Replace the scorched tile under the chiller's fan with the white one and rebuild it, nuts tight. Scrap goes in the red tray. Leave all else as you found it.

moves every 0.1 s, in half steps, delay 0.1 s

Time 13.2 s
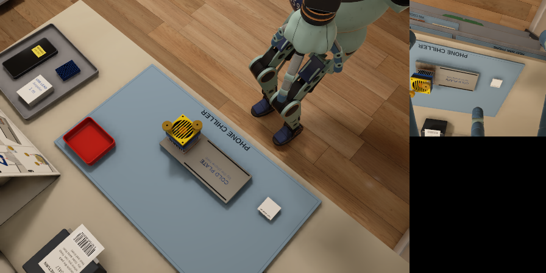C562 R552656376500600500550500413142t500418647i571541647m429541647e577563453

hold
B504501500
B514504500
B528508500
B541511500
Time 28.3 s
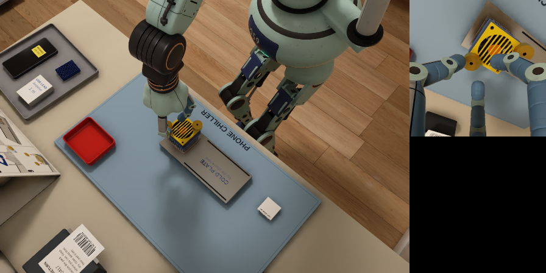C562 R485685361499600500561500420034t500475647i522513647m478513647e527570417

R516500502500610500500
R518500502498610500500
R518500500498606500500
R518500500500610498500
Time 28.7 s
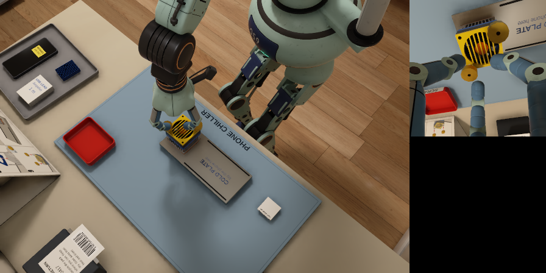C562 R489685361499600500483500402034t500475647i522513647m478513647e528569418

R516500500500610498500
R516500500500608500500
R516500500500608500500
R516500500500608500500
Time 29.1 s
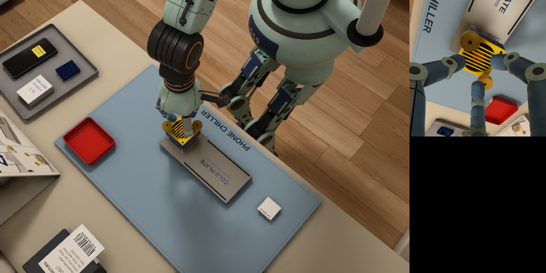C562 R492685361500600500415500447034t500475647i522513647m478513647e530568418

R518500500500610500500
R518500500500610500500
R518500500498610500500
R516502500498610500500
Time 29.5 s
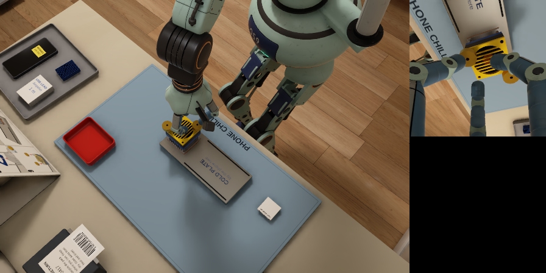C562 R496685361500600500404500526034t500475647i522513647m478513647e532567418

R514508501500608500500
R510512500500608500500
R506516499500610500500
R502518500500608500500
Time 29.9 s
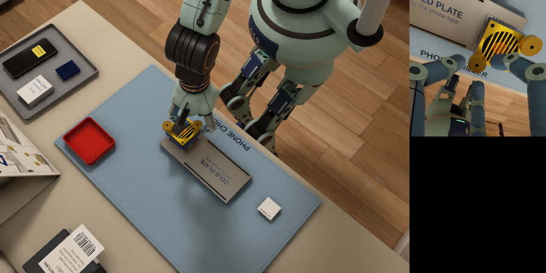C562 R499687361500600500455500589034t500475647i522513647m478513647e532567418

R500518500500608500500
R500516500500602500500
R500510500500562500500
R500504502500522500500
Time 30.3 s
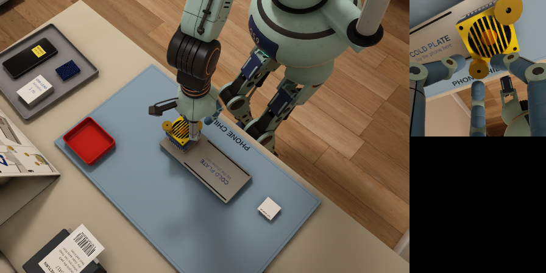C562 R499690361500600500528500596034t500475647i522513647m478513647e531569416

hold
R500498500
Rt500505500i495497500m505497500
hold
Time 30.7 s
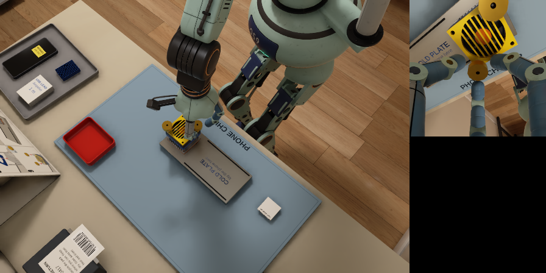C562 R499690361500600500532500595034t500475647i522513647m478513647e531568416

Rt500505500i495497500m505497500
R500500500500498500500t500505500i495497500m505497500
Rt500505500i495497500m505497500
Rt500505500i499499499m501499499
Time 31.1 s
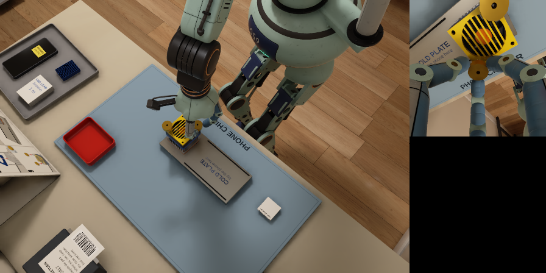C562 R499690361500600500531500595022t500482647i517510648m484510647e531568416

R500502500500492500500t500504498i493496496m506496497
R500502500500452500500t500510494i485491491m514492491
R500500500500410500500t500516491i478487486m522487487
R500500500500392500500t500517491i478485486m523489486
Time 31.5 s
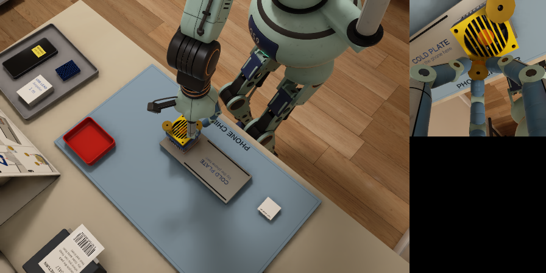C562 R499691361500600500507500600019t500483646i514510646m484507646e531569416

R502500500500388500500i481485487
R500498500500390500500t500514493i485483490m523497489
R498498500500390500500t500510495i491482492m519504493
R498498500500390500500t500511494i493478492m520507493
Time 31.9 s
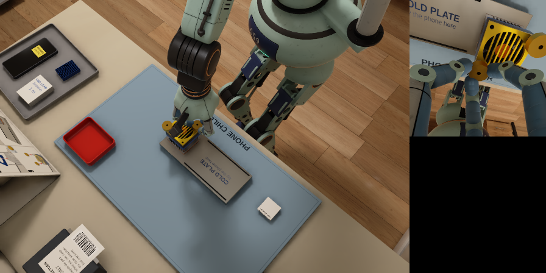C562 R499691361500600500430500572017t500484646i508516645m483499645e531569416

R498498500500388500500t500513493i492475490m524507491
R498498498500386500500t500515492i488475487m526504488
R499500496500390500500i484477486m525500488
R499500494500388500500i481481486m523498488
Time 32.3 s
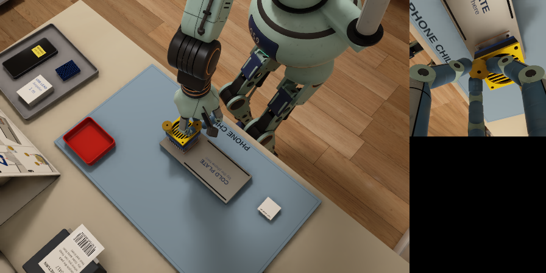C562 R499691362500600500400500495017t500484646i517508647m487507646e531568416

R499498494498388500500i478484486
R499498494498390500500i477486486m521496488
R502498492500388500500
R504498493500388500500
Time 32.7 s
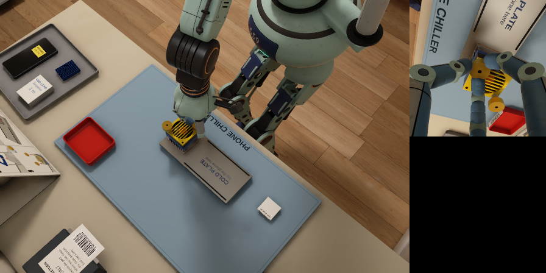C562 R499691362500600500438500422017t500484645i519506647m488508646e531568416

R503498495500390500500i476487486m521496489
R505498495500390500500
R505498495500390500500
R505498497500388500500
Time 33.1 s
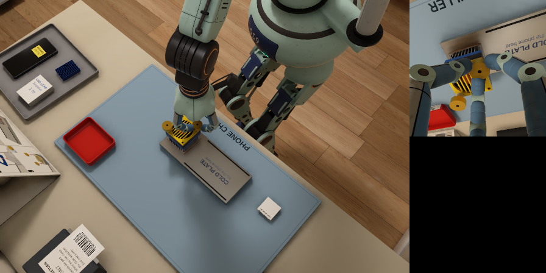C562 R498691362500600500518500402017t500484645i518507647m488507646e531569416

R506498499500390500500
R506498499500390500500i476487485
R506498501500388500500
R506498501500388500500
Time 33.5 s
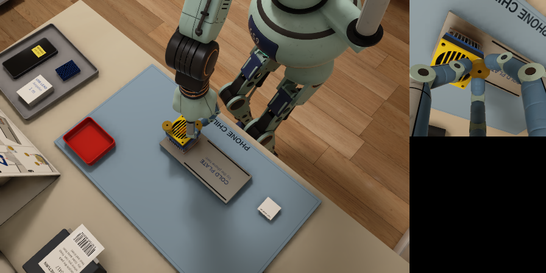C562 R499690361500600500585500447017t500484645i518507647m488507646e531569416

R505498503500388500500i475488485
R503498503500390500500
R503498505502388500500
R501498504502388500500
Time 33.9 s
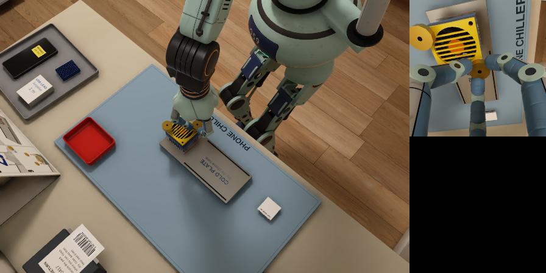C562 R499690361500600500595500530017t500485645i518508647m487507646e531569416

R501498504500398500500
R501498504500436500500
R499498504500478500500
R499498504500496500500
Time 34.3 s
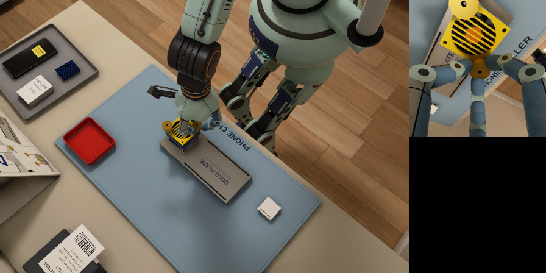C562 R499690361500600500562500578017t500485645i518508647m487508646e531569416

Rt501513493i475488484m521496489
Rt501510495i480490489m515495492
Rt500504499i493497497m506499498
R497500503500510500500t500499500i501500500m499501500
R497500503500552500500t500497500i503501500m498502500
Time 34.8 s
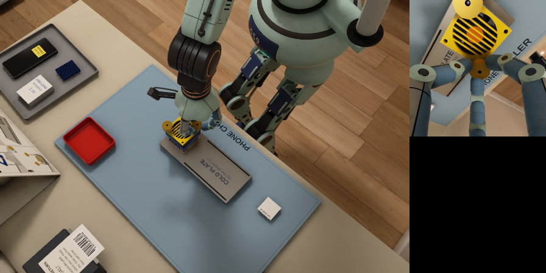C562 R499690361500600500562500578018t500484646i518508647m486507646e531569416

R499500504500596500500t500495500i504502500m496503500
R500500502500616500500t500493500i504504500m494504500
R500500500500618500500t500494500i502503499m493504500
R500500500500618500500t500497500i500502499m496502500
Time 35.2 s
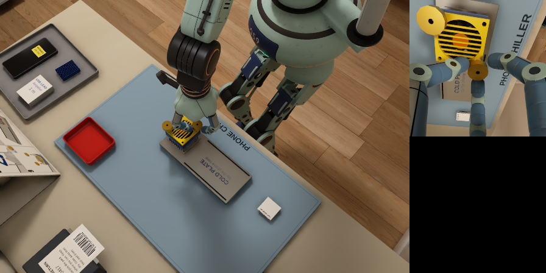C562 R499690361500600500598500520030t500477646i522511647m481511646e531568416

R500500500500618500500
R500500500500616500500
R500500500500616500500
R500500500500618500500
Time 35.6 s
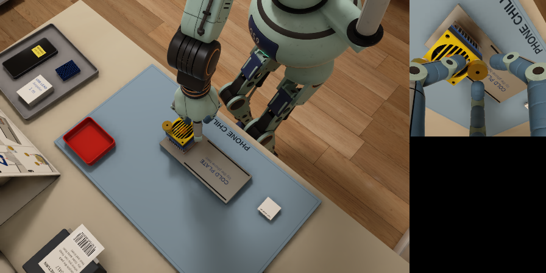C562 R499690361500600500576500435033t500476646i522512646m478512646e531568416

R500500500500616500500
R500500500500616500500
R500500500500618500500
R500500500498618500500
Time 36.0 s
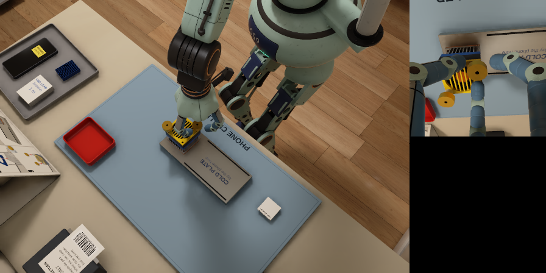C562 R499690361500600500496500400033t500476646i522512646m478512646e531568416

R500500500498616500500
R500500500500618500500
R500500500500618500500
R500500500500618500500
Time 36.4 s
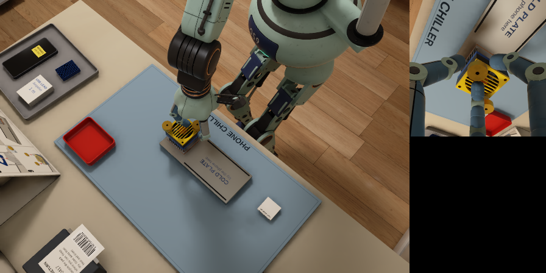C562 R499690361500600500420500440033t500476646i522512646m478512646e531568416

R500500500500616500500
R500500500500618500500
R500500500500618500500
R500500500500616500500
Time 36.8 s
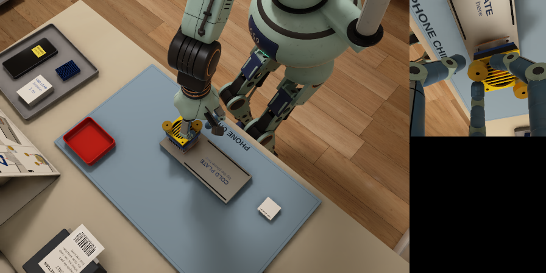C562 R499690361500600500403500525033t500476646i522512646m478512646e531569416

R500500500500618500500
R500500500500618500500
R500500500500618500500
R500500500500616502500
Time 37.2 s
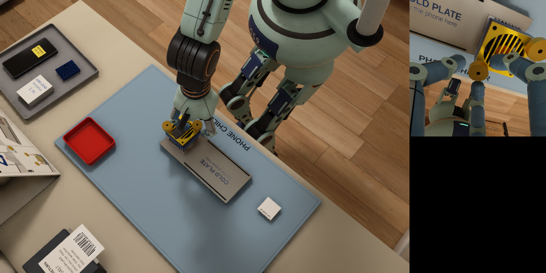C562 R499690361500600500459500591033t500476646i522512646m478512646e531569416

R500500500500608502500
R500500500500566500500
R500500500500522500500
R500500500500504500500
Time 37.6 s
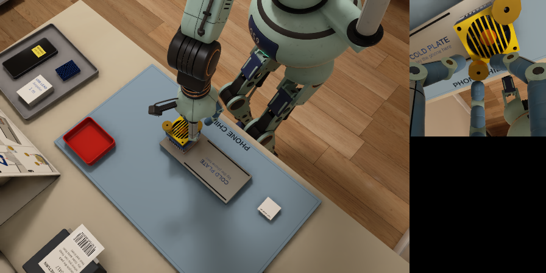C562 R499690361500600500521500598033t500476646i522512646m478512646e531569416

hold
Rt500504500i496498500m504498500
hold
R500500500500498500500i496498500m504498500
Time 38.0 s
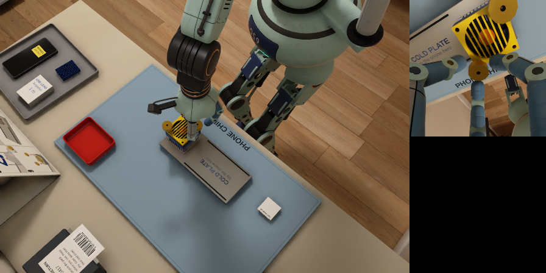C562 R499690361500600500522500598028t500478646i519511646m481511646e531569416

Rt500504500i496498500m504498500
R500500500500490500500i496498500m504498500
R500500500500450500500t500504500i499500500m504498500
R500500500500406500500t500504501m500499500
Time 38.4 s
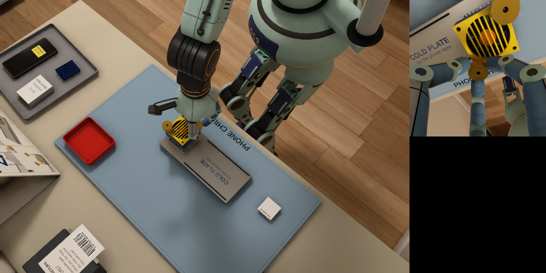C562 R499690361500600500505500600022t500482646i517510647m484509647e531569416

R500500500500386500500t500503498i494496497m506497497
R500500500500382500500t500508496i488492494m513494494
R500500502500382500500t500511494i483489491m519492490
R500500500500382500500m518493490
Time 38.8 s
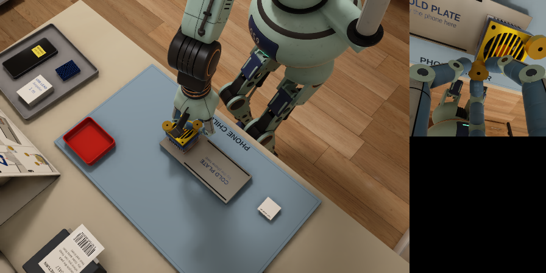C562 R499690362500600500426500567018t500483646i515509646m484507646e531568416

R498498500500382500500m517494491
R498498500500382500500m517495491
R498500498500384500500
R498498498500384500500
